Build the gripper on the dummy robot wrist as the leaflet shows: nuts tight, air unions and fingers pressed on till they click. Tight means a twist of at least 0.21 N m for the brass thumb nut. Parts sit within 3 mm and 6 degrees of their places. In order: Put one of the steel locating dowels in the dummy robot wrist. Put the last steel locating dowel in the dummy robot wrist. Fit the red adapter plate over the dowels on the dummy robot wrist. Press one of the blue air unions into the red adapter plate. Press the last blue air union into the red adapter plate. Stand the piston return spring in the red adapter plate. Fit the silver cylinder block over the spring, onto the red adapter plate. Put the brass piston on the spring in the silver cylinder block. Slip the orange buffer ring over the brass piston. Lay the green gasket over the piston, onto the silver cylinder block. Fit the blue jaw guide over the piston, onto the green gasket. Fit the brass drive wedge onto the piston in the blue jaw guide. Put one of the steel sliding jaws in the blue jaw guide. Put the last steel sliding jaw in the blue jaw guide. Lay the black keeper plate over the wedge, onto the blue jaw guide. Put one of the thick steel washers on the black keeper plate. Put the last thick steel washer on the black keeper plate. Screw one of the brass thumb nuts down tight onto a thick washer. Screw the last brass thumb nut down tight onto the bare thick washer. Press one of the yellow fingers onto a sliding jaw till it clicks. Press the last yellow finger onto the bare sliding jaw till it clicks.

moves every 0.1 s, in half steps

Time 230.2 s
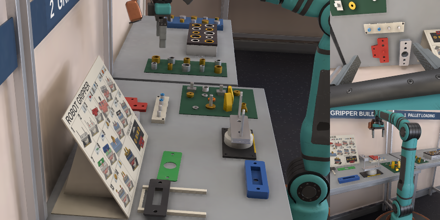C526 R498638664500600500509500400110

R503498499500500500460
R502500494500500500460
R505506487500500500460
R505526483500500500460
R506552481500500500460
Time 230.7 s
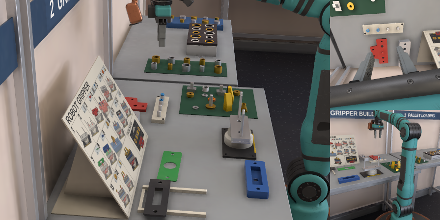C526 R499641662500600500509500400037

R505582483500500500478
R504606484
R505622487
R504630491
R503634493
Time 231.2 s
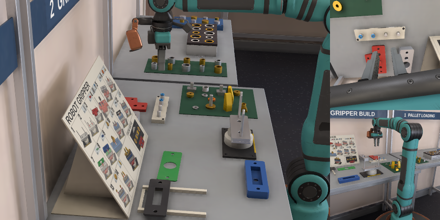C526 R499663660501600500509500400026

R502634494
R502626494
R503612497
R503588499
R503564499
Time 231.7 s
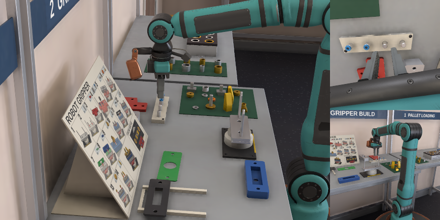C526 R499686659501600500509500400026

R503538499
R503518499
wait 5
R503496499
hold
hold
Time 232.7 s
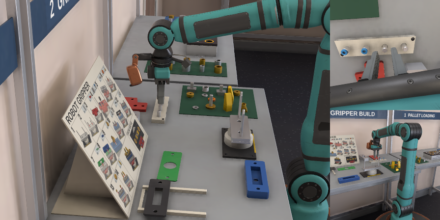C526 R499690659500600500509500400026

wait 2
R502504501
R502512501
R502524501
R502530501
R502532501
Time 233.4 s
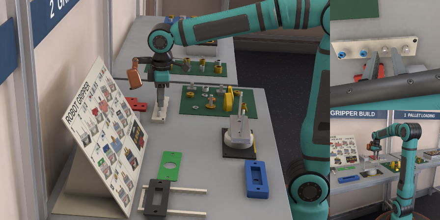C526 R499693659500600500509500400026

R503526499
R503516499
hold
hold
hold
R500498500499500502474
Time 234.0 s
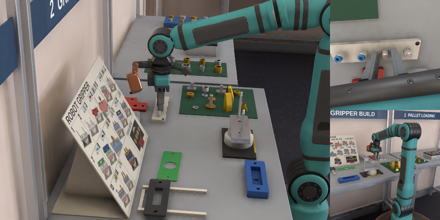C526 R499697659500600500509500400026

hold
hold
R503498499
hold
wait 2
R502486501
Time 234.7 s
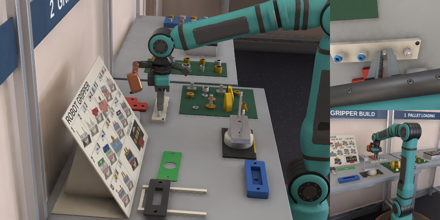C526 R499697659500600500509500400011

R503472499
R503448499
R508426497500496500500
R529414482500484500500
R558412466500470500500
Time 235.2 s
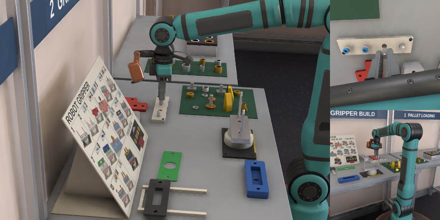C526 R501685658500600500513500401011

R585426447500460500500
R605442436500458500500
R613460428500456500500
R618472426500456500500
R620482425498456499500
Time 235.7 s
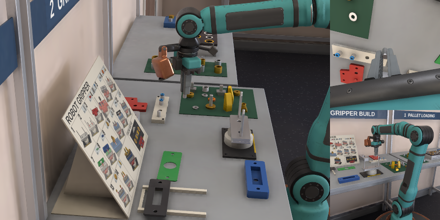C526 R521675645499600500541501409011

R620490425498456499500
R620498425498456499500
R620502425498454499500
R620506425498454499500
R620510427498456499500
